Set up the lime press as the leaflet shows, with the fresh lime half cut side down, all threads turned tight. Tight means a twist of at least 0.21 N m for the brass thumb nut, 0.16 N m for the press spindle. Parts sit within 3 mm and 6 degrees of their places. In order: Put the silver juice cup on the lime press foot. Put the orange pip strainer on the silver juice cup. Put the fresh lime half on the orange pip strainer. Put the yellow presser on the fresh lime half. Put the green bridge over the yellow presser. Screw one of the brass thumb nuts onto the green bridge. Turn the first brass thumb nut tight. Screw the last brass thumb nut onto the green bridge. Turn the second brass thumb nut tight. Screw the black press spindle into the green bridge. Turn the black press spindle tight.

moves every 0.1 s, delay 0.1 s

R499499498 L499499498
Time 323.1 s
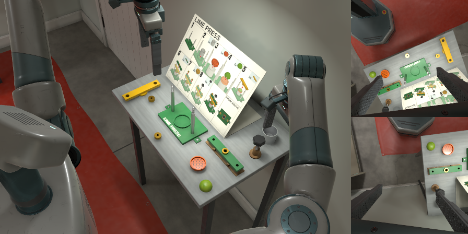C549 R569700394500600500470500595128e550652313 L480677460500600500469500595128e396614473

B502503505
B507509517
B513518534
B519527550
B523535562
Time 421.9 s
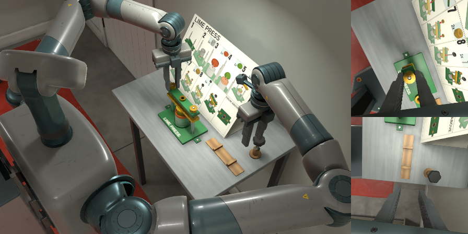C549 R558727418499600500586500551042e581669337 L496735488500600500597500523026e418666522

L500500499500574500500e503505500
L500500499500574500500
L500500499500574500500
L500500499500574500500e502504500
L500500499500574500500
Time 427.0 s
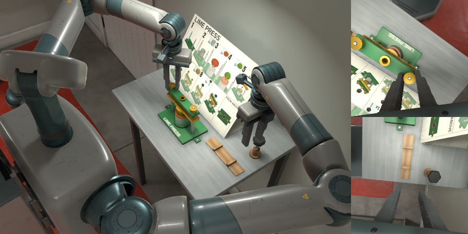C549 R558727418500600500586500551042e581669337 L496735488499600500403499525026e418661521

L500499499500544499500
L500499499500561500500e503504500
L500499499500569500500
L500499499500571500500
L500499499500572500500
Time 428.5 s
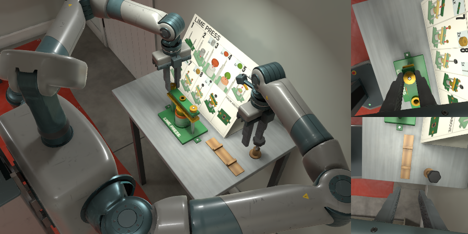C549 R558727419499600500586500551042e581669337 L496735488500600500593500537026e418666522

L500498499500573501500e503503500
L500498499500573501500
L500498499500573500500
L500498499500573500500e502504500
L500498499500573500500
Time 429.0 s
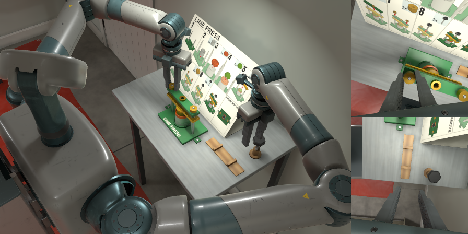C549 R558727418500600500586500551042e581669337 L496735488500600500587500451026e418668522

L500498499500572500500
L500498499500572500500e504502499
L500498499500569500500
L500498499500551500500
L500498499500530500500
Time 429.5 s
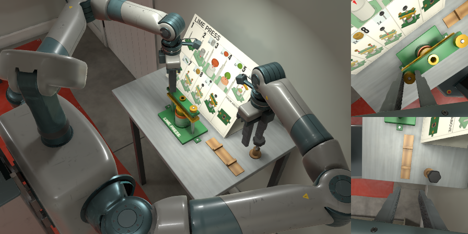C549 R558727418499600500586500551042e581669337 L496735488500600500508500400026e418669522

hold
hold
hold
hold
L500498499500500500513
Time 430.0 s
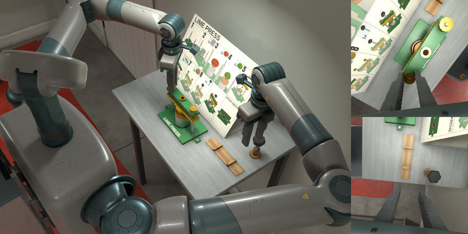C549 R558727418499600500586500551042e581669337 L496735488500600500473500404026e418669522

hold
hold
hold
L499499499500496500500
L499499499500478500500
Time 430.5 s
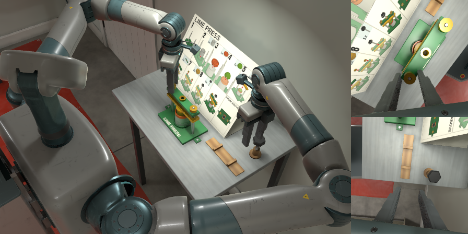C549 R558727418499600500586500551042e581669337 L496735488500600500473500404039e418669522

L499499499500457500500
L499499499500440500500e503498499
L499499499500431500500
L499499499501428500500e503495499
L499499499500428500500
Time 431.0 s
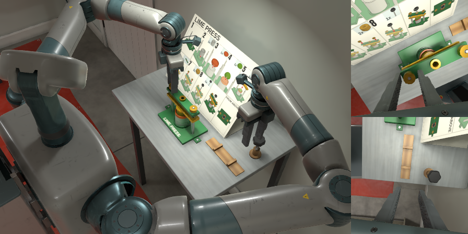C549 R558727418499600500586500551042e581669337 L496735488500600500535500406039e418669522

L499499499500428500500
L500499499500428500500e503496499
L500499499500427500500
L500499499500427500500
L499499499500427500500e502496499
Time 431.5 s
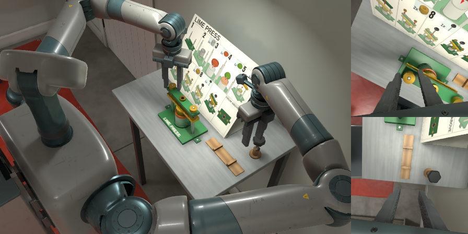C549 R558727418499600500586500551042e581669337 L496735488500600500597500477039e418667522

L499499499500428500500
L499499499500428500500
L499499499500428500500e502495499
L499499499500427500500
L500499499500427500500
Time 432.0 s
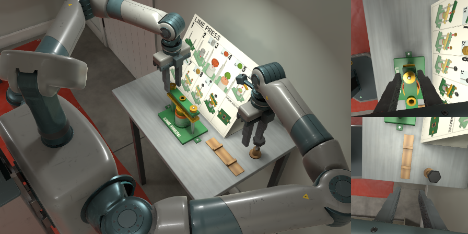C549 R558727418499600500586500551042e581669337 L496735488500600500580500561039e418666522

L499499499500427500500
L499499499500428500500e503497499
L499499500500428500500
L499499499500428500500e502494499
L500499499500427500500
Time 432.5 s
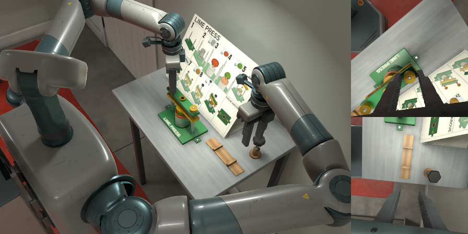C549 R558727418499600500586500551042e581669337 L496735488500600500494500600039e418664522

L500499499500427500500
L500499499500427500500e503496499
L499499499500431500500
L499499499500449500500
hold
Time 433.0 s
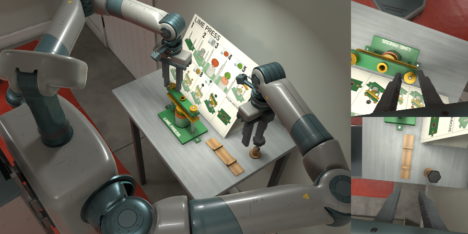C549 R558727418499600500586500551042e581669337 L496735488500600500414500550039e418662522

hold
L500499499500496500461
hold
hold
L500499499
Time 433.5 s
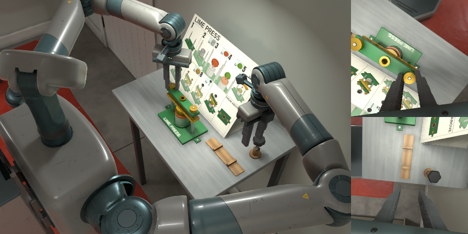C549 R558727419500600500586500551042e581669337 L496735488499600500404499526026e418662521

L500499499500504499500
L500499499500522499500
L500499499500544500500e502503500
L500499499500561500500
L500499499500569500500
L500499499499571500500e502504500
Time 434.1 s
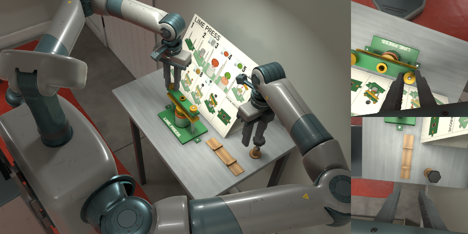C549 R558727418499600500586500551042e581669337 L495735488500600500418499558026e418662522

L500499499499572500500
L500499499499572500500
L501499499500573500500
L501499499500573500500e503504500
L501499499500573500500
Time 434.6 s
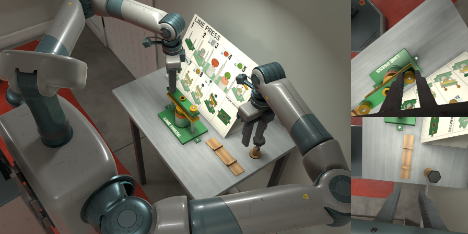C549 R558727418499600500586500551042e581669337 L495735488499600500502500600026e418664522

L501499499500573500500
L500499499499572500500
L500499499499572500500e501503500
L500498499499572500500
L500498499499573500500
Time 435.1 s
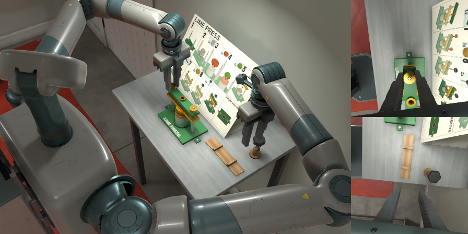C549 R558727418500600500586500551042e581669337 L495735488500600501578500562026e418666522

L500498499500573500500
L500498499500573500500e502504500
L500498499500573500500
L500498499500572500500
L500498499500572500500e502504500
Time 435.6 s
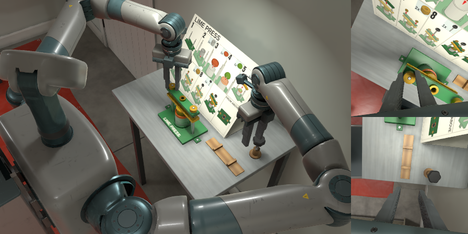C549 R558727419499600500586500551042e581669337 L496735488500600500595500469026e418667522

L500498499500572500500
L500498499500573500500
L500498499500573500500e501502500
L500498499500569500500
L500498499500551500500
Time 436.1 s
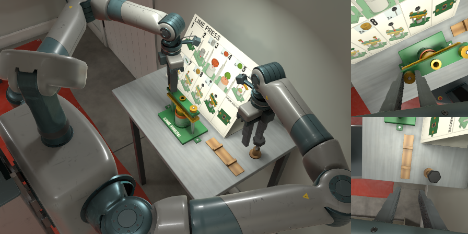C549 R558727418499600500586500551042e581669337 L496735488500600500528500404026e418669522

hold
hold
L500498499500504500500
hold
hold
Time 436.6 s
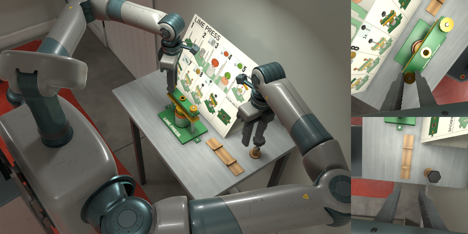C549 R558727418499600500586500551042e581669337 L496735488500600500474500404026e418669522

hold
L500498499500500500513
hold
hold
hold
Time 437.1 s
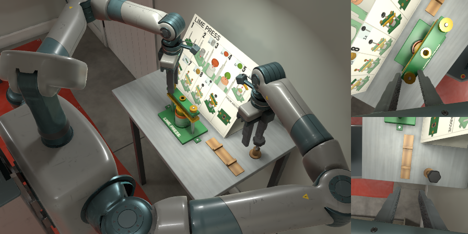C549 R558727418499600500586500551042e581669337 L496735488500600500473500404039e418669522

L499499499500496500500
L499499499500478500500
L499499499500456500500
L499499499500439500500e503497499
L499499499500431500500
L499499499500429500500
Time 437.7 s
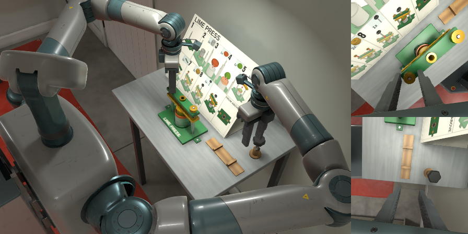C549 R558727418499600500586500551042e581669337 L496735488500600500499500400039e418669522

L499499499500428500500e503497499
L499499499500428500500
L500499499500428500500
L500499499500427500500e503496499
L500499499500427500500
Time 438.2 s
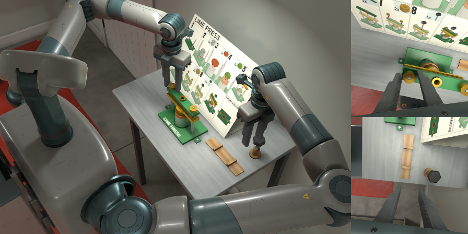C549 R558727418499600500586500551042e581669337 L496735488500600500587500450039e418668522

L500499499500427500500
L499499499500428500500e502496499
L499499499500428500500
L499499499500428500500
L499499499500427500500e502495499
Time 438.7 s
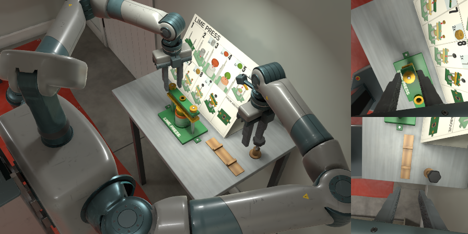C549 R558727418499600500586500551042e581669337 L496735488500600500590500544039e418666522

L499499499500427500500
L499499499500427500500
L499499499500428500500
L499499499500428500500e502495499
L500499500500428500500
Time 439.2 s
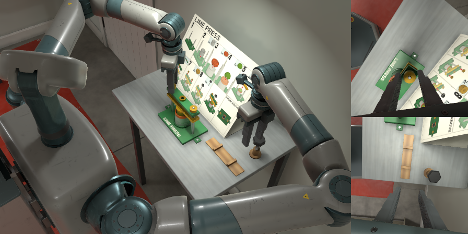C549 R558727418499600500586500551042e581669337 L496735487500600500513500599039e418664522

L500499499500427500500
L500499499500427500500
L499499499500427500500e502496499
L499499499500431500500
L499499499500449500500
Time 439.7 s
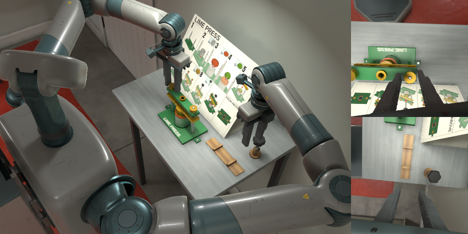C549 R558727418499600500586500551042e581669337 L496735488500600500425500566039e418663522

hold
hold
L499499500500496500461
hold
hold
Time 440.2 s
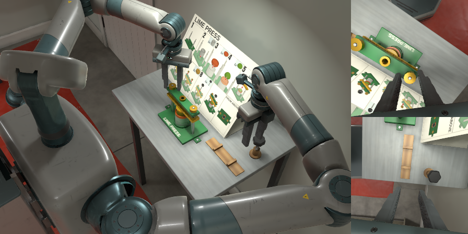C549 R558727418499600500586500551042e581669337 L496735487500600500404500527031e418662521

hold
L500499499500504500500
L500499499500522500500
L500499499500544500500e502501500
L500499499500561500500
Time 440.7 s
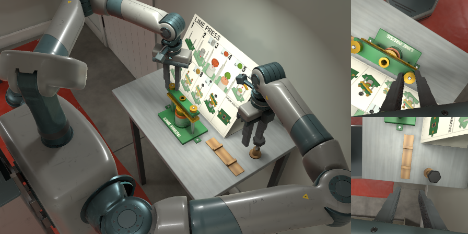C549 R558727418499600500586500551042e581669337 L496735488500600500405500531026e418662521

L500499499500569500500
L500499499500572500500
L500499499500573500500e503506500
L500499499500573500500
L500499499500573500500
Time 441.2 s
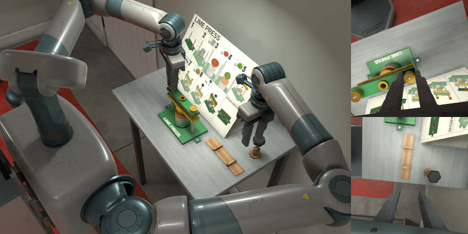C549 R558727419499600500586500551042e581669337 L495735488500600500473500596026e418663522

L501499499500573500500e503505500
L501499499500573500500
L501499499500573500500
L501499499500573500500e502503500
L500499499500573500500
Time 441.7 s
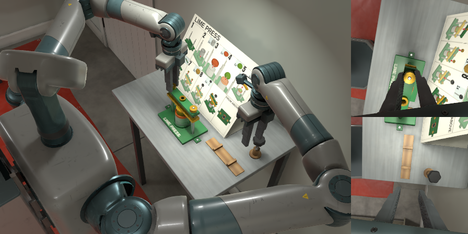C549 R558727418500600500586500551042e581669337 L495735488500600500565500576026e418665522

L500498499500573500500
L500498499500574500500
L500498499500574500500e502503500
L500498499500573500500
L500498499500573500500
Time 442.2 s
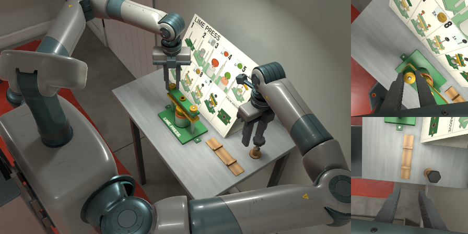C549 R558727419499600500586500551042e581669337 L496735488500600500599500486026e418667522

L500498499500573500500
L500498499500573500500e502504500
L500498499500573500500
L500498499500570500500
L500498499500552500500
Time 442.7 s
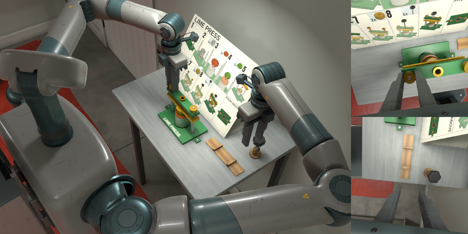C549 R558727418499600500586500551042e581669337 L496735488500600500544500410026e418668522

hold
hold
hold
hold
hold
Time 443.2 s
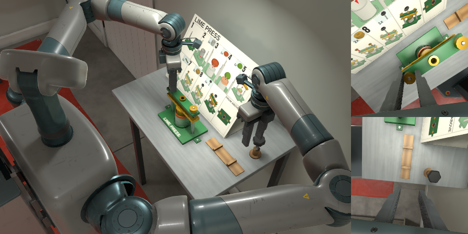C549 R558727418499600500586500551042e581669337 L496735488500600500511500401027e418669522

hold
hold
L498498499
hold
hold
L498497499500501500516
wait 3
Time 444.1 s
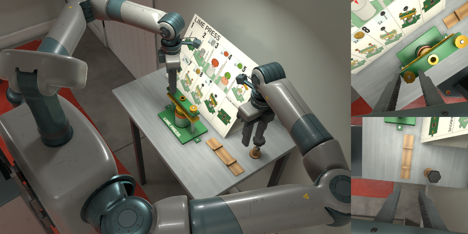C549 R558727418499600500586500551042e581669337 L495735488500600500510500400043e418669522

hold
hold
L499500499
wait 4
L500500499
hold
hold
R504503506500490499503 L499490500501498500500
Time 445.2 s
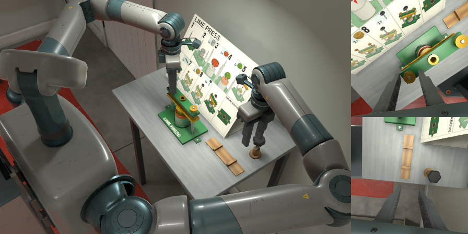C549 R558727418499600500586500551042e581669337 L496735488500600500509500400043e418669522

R509506512500479499506 L497481501501494500500e500489499
R515512521500465500500 L488472508500483500500e488482500
R520515527500455500504 L476471517500471500500e473484502
R522518529500447500500 L463474528500466500500e456490504
R520517528501444499504 L453480535500466500500e447494503
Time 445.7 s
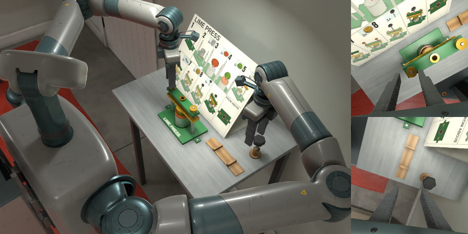C549 R562729423500600500572500569052e581671341 L494730489500600500519500402043e414665523

R518517524501442499500 L447486539500468500500
R515517520501442499503 L444490540500469500500
R512516516500441500500 L444491541500469500500
R509515512500442500503 L444493541500469501500
R506515507501449500500 L444494541500470501500
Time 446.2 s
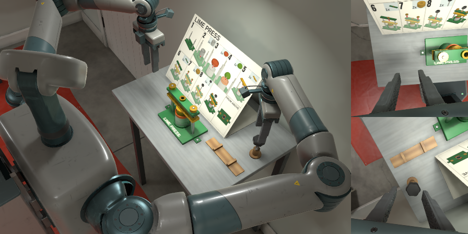C549 R569737434500600500497500600059e579675349 L474723505501600500563500423043e390664523

R503514504501458500500 L445496541500471501500
R502509501501472499500 L448500539500470501500
L453504535500469501500e458507489
L465511525501470501500e469505491
L477514516501474500500
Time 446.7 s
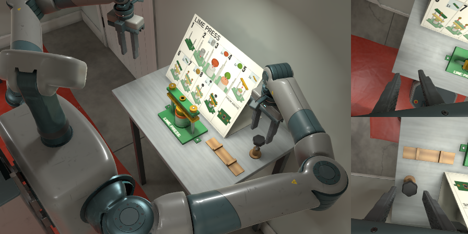C549 R571742436500600500446500584062e579678351 L453722521500600499589499454043e369668519

R500500498 L489512507501482500500
hold
hold
hold
hold
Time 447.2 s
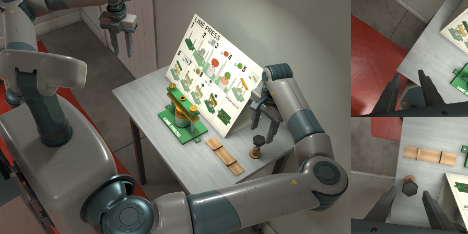C549 R571742436500600500445500583062e579678351 L447726526500600500597500477043e363669517

R499509499500501500500
R499518499
R499526499
R499527499500501500500
R499519499
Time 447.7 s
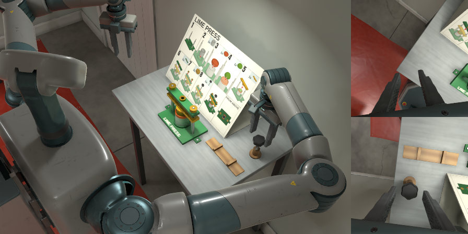C549 R571747436500600500446500584062e579681351 L447727526500600500597500477043e363669517

R499511498
hold
R500500499501500500460
R500499499500500500460
R500499499500500500460
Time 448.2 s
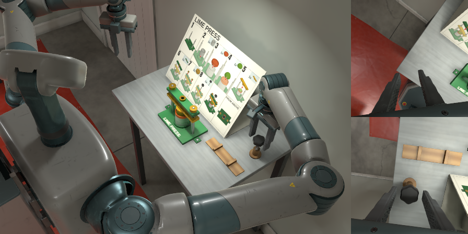C549 R571751436500600500446500584045e578684351 L447726526500600500597500477043e363669517

R500499499500500500490
R500499499500500500490
R500499498500500500490
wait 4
R500490499
R500479499
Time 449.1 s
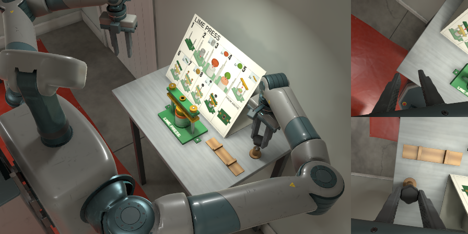C549 R571751436500600500446500584040e578684351 L447726526500600500597500477043e363669517

R500465499
R498456499500498500500
R490452504500490500500
R480451510500481500500
R467456517500476500500e492475524
